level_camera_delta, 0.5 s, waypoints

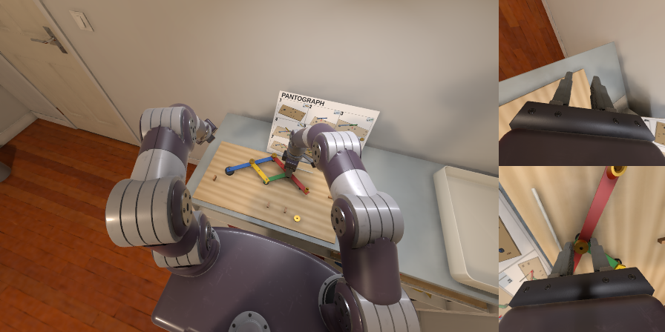R 183 783 479, 0 100 0, -41 0 -91, 33. L -179 664 594, -5 79 61, 72 -40 57, 36. Base. Head 19 57. Camera 840, 0 84 54, 100 0 0

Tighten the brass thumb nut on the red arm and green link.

R500500500501487500467 B500500500
